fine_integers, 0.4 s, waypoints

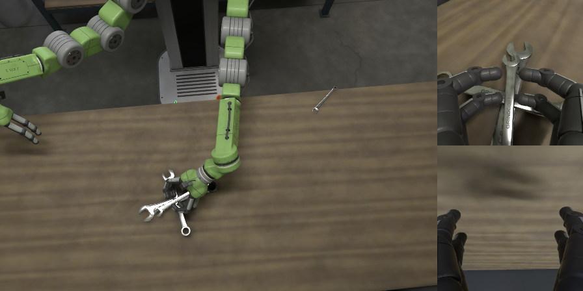R 560 -598 108, 34 0 -94, 0 100 0, 126, tips 18 -74 147, 18 74 147, -18 74 147, -18 -74 147. L 806 -102 35, 39 -75 -53, -88 -47 0, 19, tips 18 17 130, 18 -17 130, -18 -17 130, -18 17 130. Camera 966 34 1153, -29 3 -96, 9 100 1
55966,-59841,10791,39,27915,-17,12610,1842,-7384,14667,1842,7368,14672,-1842,7368,14672,-1842,-7367,14673,80562,-10222,3527,20419,-12303,11254,1872,1842,1747,13034,1842,-1725,13047,-1842,-1690,13010,-1842,1678,12954

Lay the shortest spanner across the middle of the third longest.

55961,-59832,10791,39,27917,-14,12610,1842,-7381,14669,1842,7362,14674,-1842,7362,14674,-1842,-7362,14675,80563,-10244,3770,20421,-12305,11251,1919,1842,1798,13035,1842,-1831,13044,-1842,-1840,13030,-1842,1738,13031
